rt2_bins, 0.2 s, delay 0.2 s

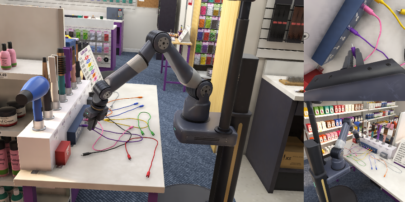R 596 195 53, 28 -21 -94, -61 -79 0, 11. Base. Camera 350 1421 661, -3 -94 -35, -100 0 7

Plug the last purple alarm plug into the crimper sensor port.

0 130 90 140 128 129 162 255 128 128 128
